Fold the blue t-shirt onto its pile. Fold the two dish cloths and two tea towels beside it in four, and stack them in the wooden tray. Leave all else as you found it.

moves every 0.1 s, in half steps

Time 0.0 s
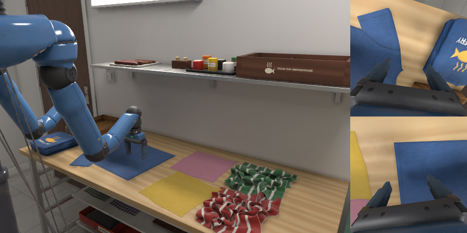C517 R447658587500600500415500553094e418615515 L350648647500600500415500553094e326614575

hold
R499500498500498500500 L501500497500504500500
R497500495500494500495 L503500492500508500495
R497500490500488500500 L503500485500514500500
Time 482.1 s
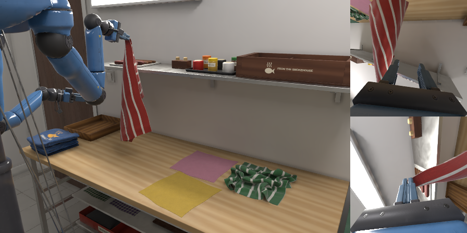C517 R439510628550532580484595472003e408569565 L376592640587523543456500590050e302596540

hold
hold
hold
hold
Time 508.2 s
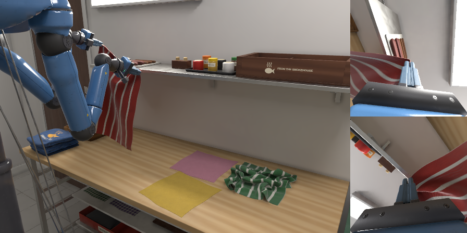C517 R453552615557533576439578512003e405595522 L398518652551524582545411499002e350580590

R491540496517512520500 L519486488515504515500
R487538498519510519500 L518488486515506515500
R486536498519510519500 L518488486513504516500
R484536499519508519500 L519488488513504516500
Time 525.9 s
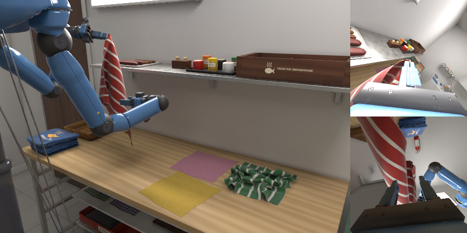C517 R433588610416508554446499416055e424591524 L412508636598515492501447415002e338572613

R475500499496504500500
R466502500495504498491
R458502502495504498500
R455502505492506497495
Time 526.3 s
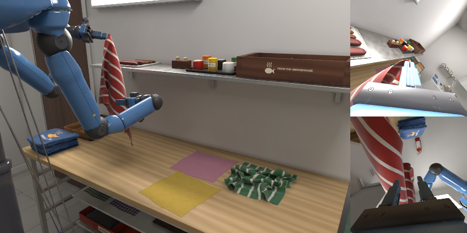C517 R425589610418511556443497418046e418593520 L412508636598515492501447415002e338572613

R454502508490506498500
R456502511493506499495
R459502517493506499500
R459504521493506499500
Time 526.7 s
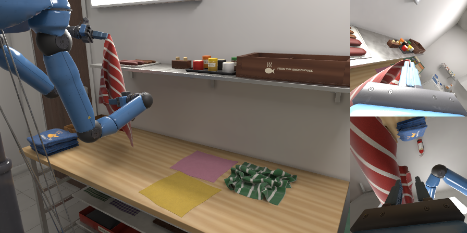C517 R416589613421516559439492421036e413595517 L412508636598515492501447415002e338572613

R460506523
R463504524
R468506521499500498500
R473508518
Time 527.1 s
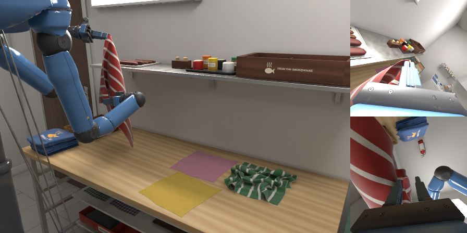C517 R407591618422518560438491422036e410596517 L412508636598515492501447415002e338572613

R481504516
R489502513
hold
hold
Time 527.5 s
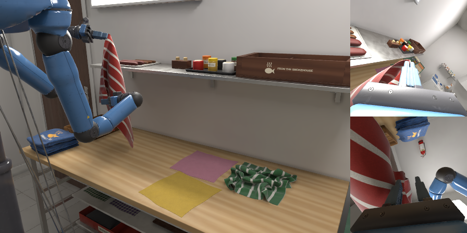C517 R404592621422518560438491422036e409595518 L412508636598515492501447415002e338572613

hold
R499500498
hold
hold
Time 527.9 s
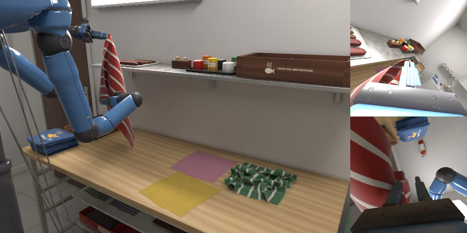C517 R404592620422518560438491422036e409596518 L412508636598515492501447415002e338572613

R499500498
hold
hold
hold
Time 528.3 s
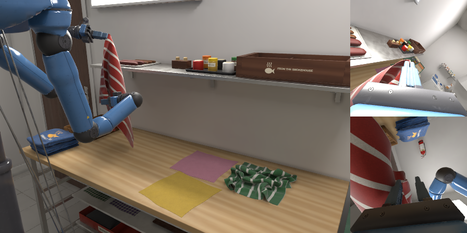C517 R404592620422518560438491422036e409596518 L412508636598515492501447415002e338572613

hold
hold
hold
hold
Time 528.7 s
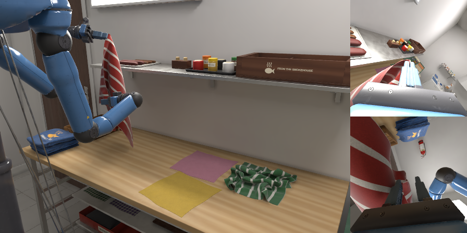C517 R404592620422518560438491422036e409596518 L412508636598515492501447415002e338572613

hold
hold
hold
hold
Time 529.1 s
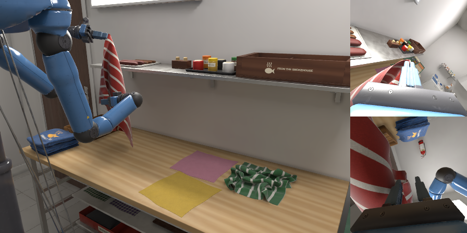C517 R404592620422518560438491422036e409596518 L412508636598515492501447415002e338572613

hold
hold
hold
R497500504
R494500505500500500488
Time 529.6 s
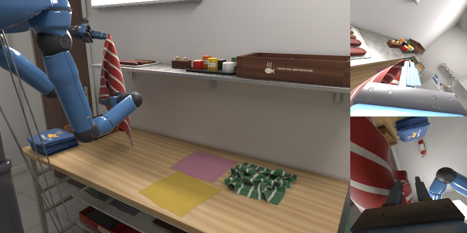C517 R404592621422518560438491422036e409596518 L412508636598515492501447415002e338572613

R494500505
R497502506
hold
hold
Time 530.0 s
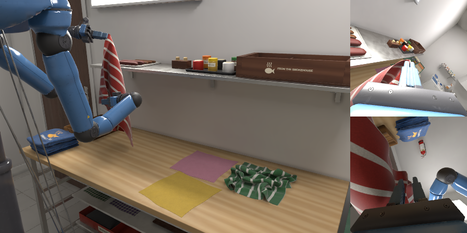C517 R403592622422518560438491422024e409595519 L412508636598515492501447415002e338572613

R499498498500500500488
hold
hold
R500500500500500500494
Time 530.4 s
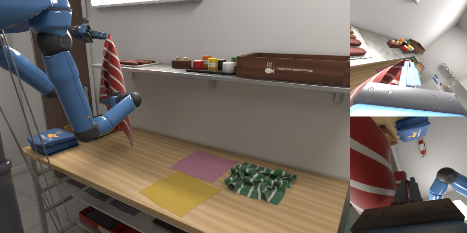C517 R403592622422518560438491422005e409595519 L412508636598515492501447415002e338572613

R500500500500500500494
hold
hold
hold
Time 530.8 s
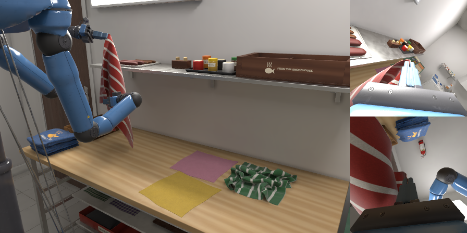C517 R403592622422518560438491422002e409595519 L412508636598515492501447415002e338572613

hold
hold
hold
hold
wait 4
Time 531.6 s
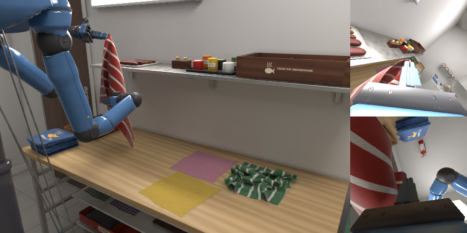C517 R403592622422518560438491422002e409595519 L412508636598515492501447415002e338572613

hold
hold
hold
hold
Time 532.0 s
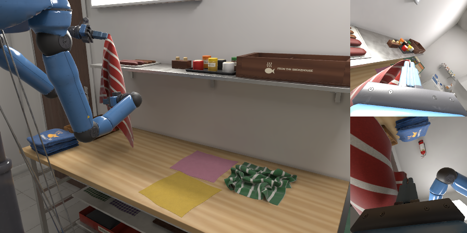C517 R403592622422518560438491422002e409595519 L412508636598515492501447415002e338572613

hold
hold
hold
hold
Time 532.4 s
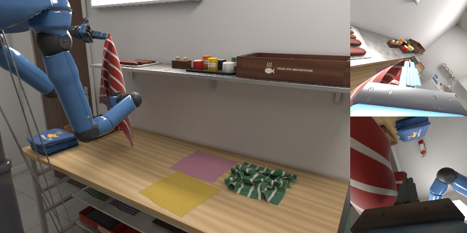C517 R403592622422518560438491422002e409595519 L412508636598515492501447415002e338572613

hold
hold
hold
hold
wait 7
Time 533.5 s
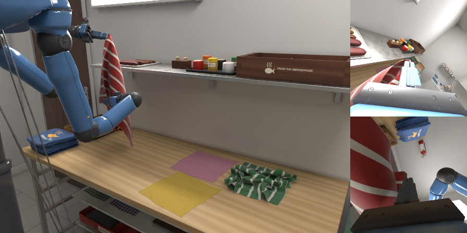C517 R403592622422518560438491422002e409595519 L412508636598515492501447415002e338572613

hold
hold
hold
hold
